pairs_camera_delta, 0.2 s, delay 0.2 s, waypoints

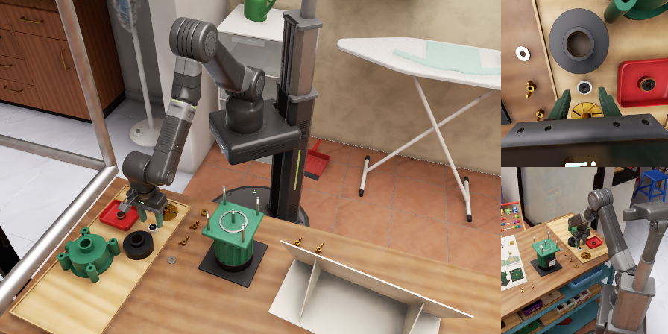R -305 166 1276, -2 74 67, -92 -27 28, 48. Base. Camera 1037, 2 -74 -67

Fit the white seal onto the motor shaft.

position x=+0 y=+19 z=+15 rotation rx=+0.2 ry=+0.1 rz=-0.6 | base forward=+1 left=+0 turn_left=+0.0
